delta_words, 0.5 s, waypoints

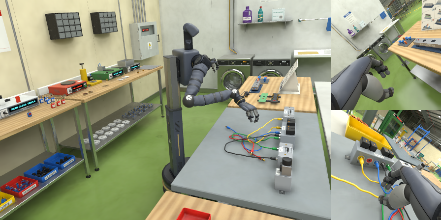R 530 679 1615, 17 96 -21, 51 -27 -82, 21, tips 15 29 125, 23 65 125, 6 65 125, -10 40 67, -22 39 59. L 478 535 2676, 27 94 23, -64 35 -68, 33, tips 15 -23 124, 23 -71 125, 6 -70 126, -10 -40 66, -21 -39 59. Base. Camera 778, -3 33 94, 100 8 0

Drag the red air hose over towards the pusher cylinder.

R left 114 down 15 near 22 tipnear 7 ccw 22 tipleft 7t500500500i500501500m500500500r500500500l500500500 L right 0 close 1t500500500i500500500m500500500r500500500l500500499 B500500500
